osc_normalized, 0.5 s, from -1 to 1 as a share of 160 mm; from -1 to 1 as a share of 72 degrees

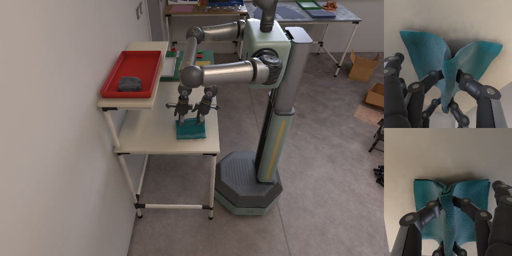R 496 119 69, 16 2 -99, 19 -98 1, 4, tips 0 -12 145, 23 78 145, 0 10 146, -23 89 140. L 390 100 67, 31 -4 -95, -15 98 -9, 5, tips 0 17 144, 23 -78 145, 0 -6 146, -23 -84 143. Base. Camera 366 1243 1039, 4 -74 -67, -100 -3 -2

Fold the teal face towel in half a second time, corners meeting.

[0.011, 0.001, 0.368, 0.301, 0.031, -0.077, 1.00, 0.000, 0.000, 0.000, 0.000, 0.000, 0.000, 0.000, 0.000, 0.000, 0.000, 0.000, 0.000, 0.004, 0.100, 0.375, 0.170, 0.036, -0.081, 1.00, 0.000, 0.000, 0.000, 0.000, 0.000, 0.000, 0.000, 0.000, 0.000, 0.000, 0.000, 0.000, 0.000, 0.000, 0.000]
